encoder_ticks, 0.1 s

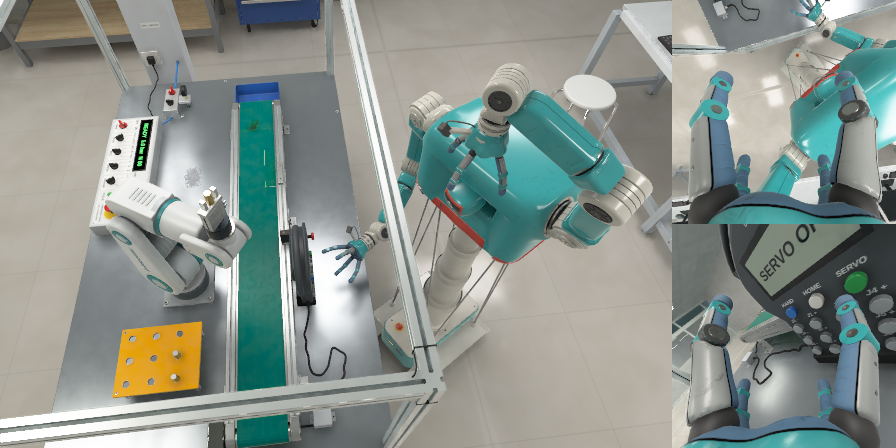R joints -12 9 -25 83 -131 -26 -47, 431 -210 157, 100 6 -3, -3 -10 -99, 126, tips 0 -73 123, 73 0 123, 0 73 123, -73 0 123. L joints 151 44 -88 69 -30 115 -21, 274 77 851, 0 0 -100, 0 -100 0, 126, tips 0 73 123, 73 0 123, 0 -73 123, -73 0 123. Torso joints 666. Camera 885 399 1596, -32 -44 -84, -80 60 -1
1909,2149,1760,2997,553,1753,1513,126,0,-73,123,73,0,123,0,73,123,-73,0,123,3769,2546,1046,2836,1703,3362,1807,126,0,73,123,73,0,123,0,-73,123,-73,0,123,666

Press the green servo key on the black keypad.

1928,2157,1762,2977,557,1749,1525,126,0,-73,123,73,0,123,0,73,123,-73,0,123,3768,2546,1046,2835,1703,3362,1806,126,0,73,123,73,0,123,0,-73,123,-73,0,123,666
